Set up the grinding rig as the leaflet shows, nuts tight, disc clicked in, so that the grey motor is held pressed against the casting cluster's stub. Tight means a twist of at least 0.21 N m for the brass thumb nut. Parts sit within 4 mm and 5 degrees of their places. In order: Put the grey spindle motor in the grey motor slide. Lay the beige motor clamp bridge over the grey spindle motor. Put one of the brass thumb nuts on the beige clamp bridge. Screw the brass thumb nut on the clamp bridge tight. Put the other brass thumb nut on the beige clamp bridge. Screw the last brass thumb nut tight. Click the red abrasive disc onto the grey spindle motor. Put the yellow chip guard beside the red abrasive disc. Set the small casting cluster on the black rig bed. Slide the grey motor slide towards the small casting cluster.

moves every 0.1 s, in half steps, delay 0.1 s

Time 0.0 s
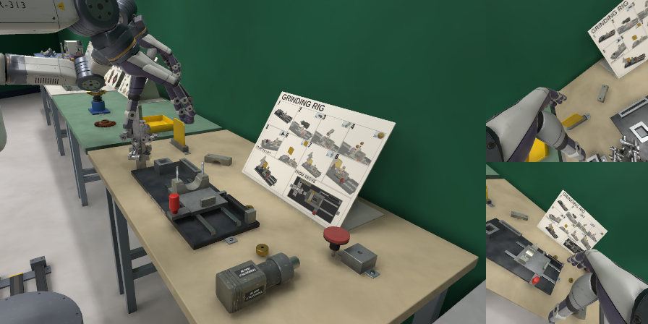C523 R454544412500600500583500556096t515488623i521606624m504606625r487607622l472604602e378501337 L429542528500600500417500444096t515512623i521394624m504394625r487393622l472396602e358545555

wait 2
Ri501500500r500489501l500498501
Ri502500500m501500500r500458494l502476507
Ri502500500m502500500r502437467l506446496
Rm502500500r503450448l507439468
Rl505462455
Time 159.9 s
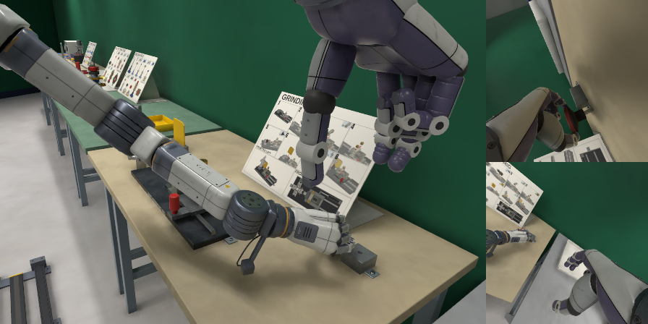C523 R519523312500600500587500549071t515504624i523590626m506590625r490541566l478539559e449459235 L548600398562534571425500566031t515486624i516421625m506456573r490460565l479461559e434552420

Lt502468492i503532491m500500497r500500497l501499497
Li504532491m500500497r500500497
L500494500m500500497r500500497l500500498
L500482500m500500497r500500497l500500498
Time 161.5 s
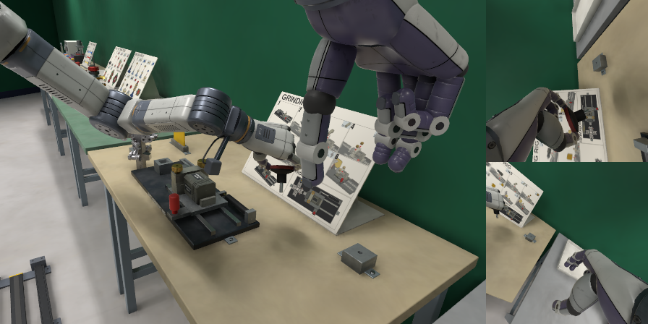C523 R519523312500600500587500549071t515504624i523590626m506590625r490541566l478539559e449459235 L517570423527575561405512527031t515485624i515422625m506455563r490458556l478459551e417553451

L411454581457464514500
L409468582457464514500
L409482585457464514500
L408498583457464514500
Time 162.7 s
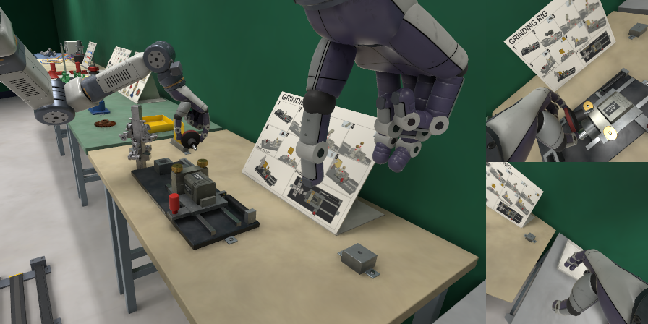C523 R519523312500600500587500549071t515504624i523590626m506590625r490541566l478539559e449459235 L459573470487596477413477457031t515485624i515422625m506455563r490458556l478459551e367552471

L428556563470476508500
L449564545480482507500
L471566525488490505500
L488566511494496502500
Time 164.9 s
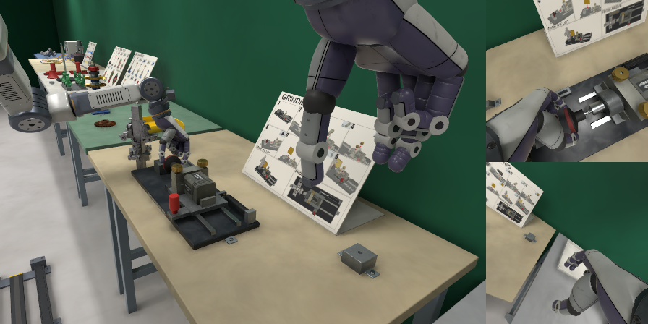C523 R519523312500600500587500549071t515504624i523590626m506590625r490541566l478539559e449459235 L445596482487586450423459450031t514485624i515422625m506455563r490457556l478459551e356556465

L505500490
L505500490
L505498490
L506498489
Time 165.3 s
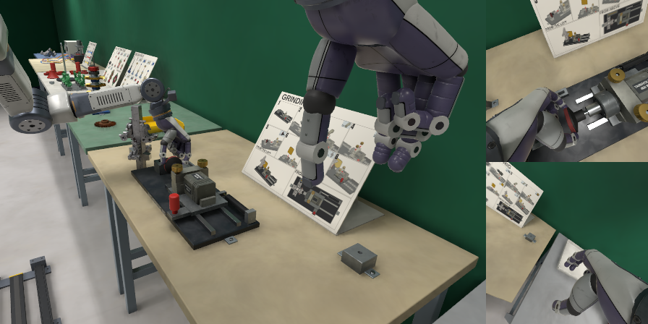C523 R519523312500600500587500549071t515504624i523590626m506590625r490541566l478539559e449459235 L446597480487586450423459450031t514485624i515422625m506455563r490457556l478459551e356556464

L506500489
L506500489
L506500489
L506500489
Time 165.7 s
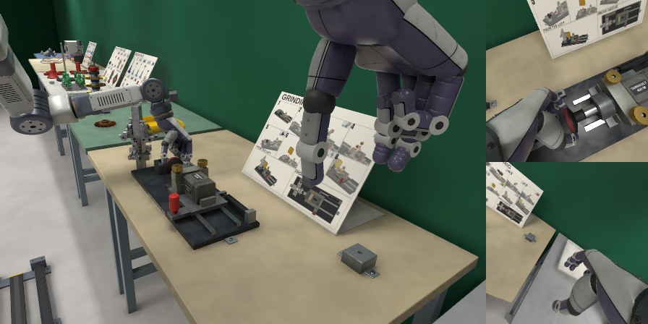C523 R519523313500600500587500549071t515504624i523590626m506590625r490541566l478539559e449459235 L447596478487586450423459450031t513485624i514422625m506455563r490457556l478459551e357557464

L500500500
hold
hold
hold
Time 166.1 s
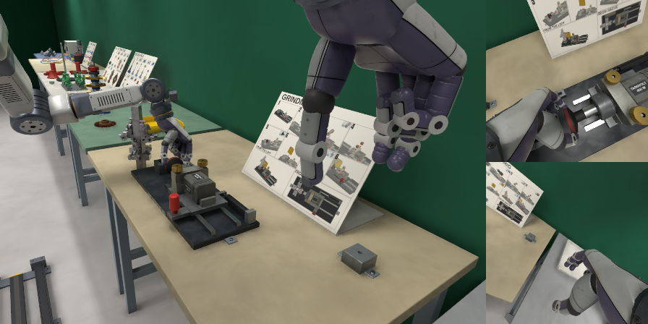C523 R519523312500600500587500549071t515504624i523590626m506590625r490541566l478539559e449459235 L447596478487586450423459450031t514485624i514422625m506455563r490457556l478459551e357557464

hold
hold
L500500500
L500500503
L498500504
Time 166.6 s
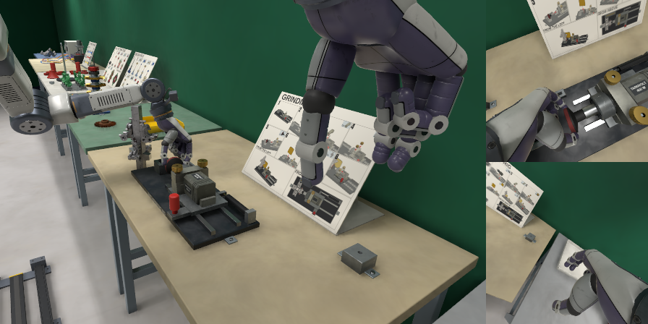C523 R519523312500600500587500549071t515504624i523590626m506590625r490541566l478539559e449459235 L447596478487586450423459450031t514485624i514422625m506455563r490457556l478459551e357557464

L497500505
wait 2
Lt501475495i503525495
Lt500492499i501509499
Lt500501500i500499500
Lt499503500i499497500
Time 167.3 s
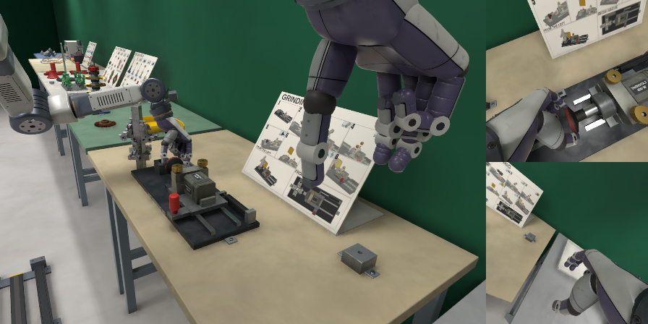C523 R519523312500600500587500549071t515504624i523590626m506590625r490541566l478539559e449459235 L447596479487586450423460450032t516486624i516421625m506455563r490457556l478459551e357557464

Lt499505500i499495500
Lt499509500i500491500m500501505r500502503l500501501
L500498500t500506500i500495500m500502507r500501503l500502505
Lt500502500m500501509r500502507l500501504
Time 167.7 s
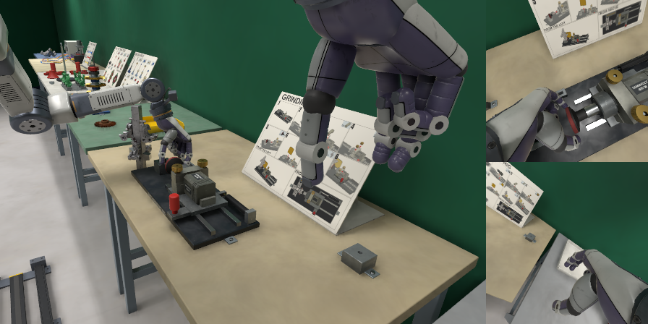C523 R519523313500600500587500549071t515504624i523590626m506590625r490541566l478539559e449459235 L447596479487586450423459451043t515493624i515414625m506456565r490458558l478459552e357557464

L501494502m500500506r500500504
L502486509m500499504r500500504l501500502
L505470517t500499500r500500502
L508452527r500500502l500500502
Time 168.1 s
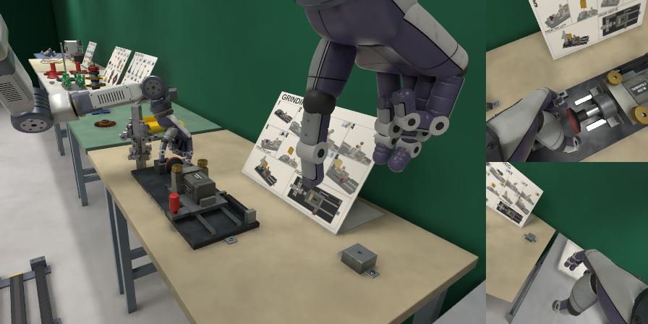C523 R519523312500600500587500549071t515504624i523590626m506590625r490541566l478539559e449459235 L447594480487586450423459451043t515493624i515413625m506456573r490459563l478460556e357556465

L508440527m500500501r500500502l500500502
L505434517
L501444507r500501501
L500460503l500501501
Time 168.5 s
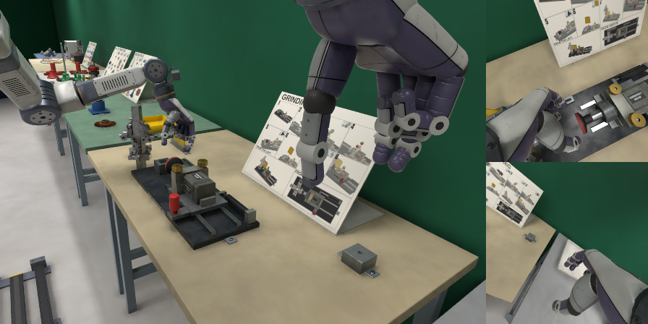C523 R519523313500600500587500549071t515504624i523590626m506590625r490541566l478539559e449459235 L448582485487586450423460450043t515493624i515413625m506456574r490459565l478460558e360552469

L500478500
hold
hold
Ll501500500
hold
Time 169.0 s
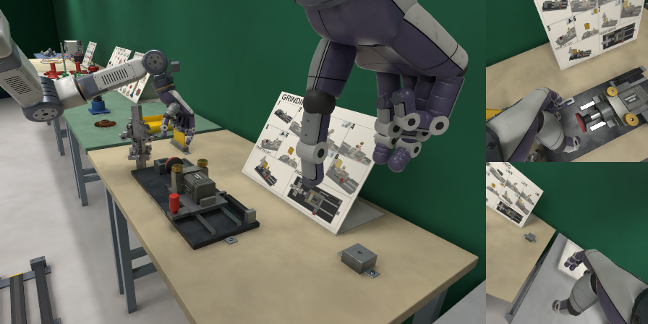C523 R519523312500600500587500549071t515504624i523590626m506590625r490541566l478539559e449459235 L448578485487586450423459451043t515493624i515413625m506456574r490460566l479461559e361550471

hold
L500500500t500502500i501497500m500500504
Lt500508501i504491501m499497522
Lt500514500i506488501m498475542
Lt500516499i506489500m500451543
Lt500511498i505490498m501443526
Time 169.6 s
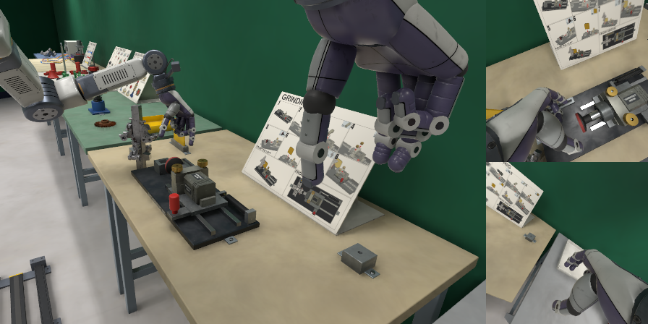C523 R519523312500600500587500549071t515504624i523590626m506590625r490541566l478539559e449459235 L448578485487586450423459451066t515504625i520402626m504444609r490460566l479461559e361550471

Lm502465507
Lm501482500
hold
Lt500495501i500505501m500508500
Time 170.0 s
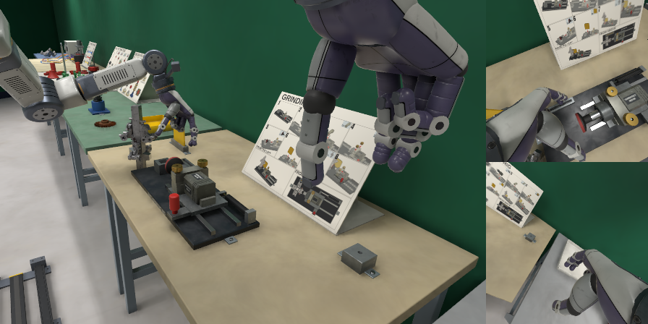C523 R519523312500600500587500549071t515504624i523590626m506590625r490541566l478539559e449459235 L448578485487586450423459451096t515512623i523394624m506396625r490460566l479461559e361550471

L502494509t500489501i500512501m500513500
L504486520503500500500t500485501i500513501m500512500
L509474540509500498500t500487500i500511500m500512500
L512462559513502497500t500488500i500511500m500512500
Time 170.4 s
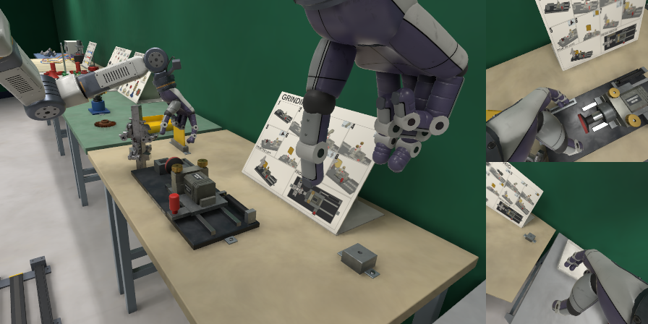C523 R519523312500600500587500549071t515504624i523590626m506590625r490541566l478539559e449459235 L449576487487586451423460450076t515499624i523407626m506408625r490460566l479461559e361549472

L514450580514502495500t500487500i500511500m500512500
L516442595517502495500t500487500i500511500m500512500
L514440607522502494500t500489500i500511500m500512500
L507448611523502493500t500491500i500512500m500510500
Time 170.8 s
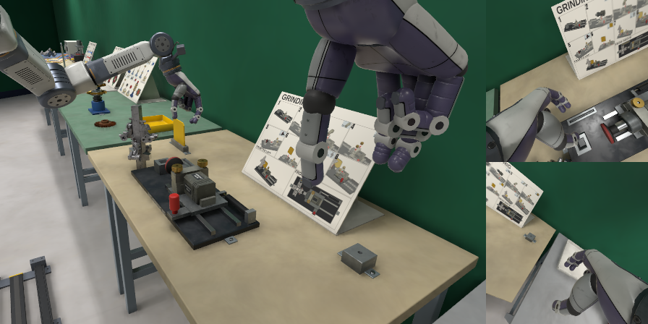C523 R519523312500600500587500549071t515504624i523590626m506590625r490541566l478539559e449459235 L452565505489592462421469447046t515484624i523421626m506424625r490460566l479461559e366542478

L494464614525502492500t500493500i500506500m500505500
L482478619525504492500t500497500i500505500m500502500
L468498616525504492500t500501500
L458516613525502492500t500494499i500506499m500504499r500500499l500500499
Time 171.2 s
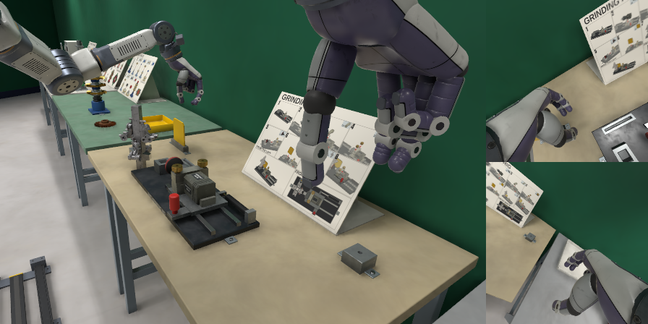C523 R519523312500600500587500549071t515504624i523590626m506590625r490541566l478539559e449459235 L450559530493597477418482445030t515476625i523431626m506431625r490460566l479461559e370534483

L447532607524502495500t500499500i500501500m501500500r500500501l500500501
L444542600523502493500t500499500m500499500
L447546586519502494500r500500501l500500501
L454548572517502495500
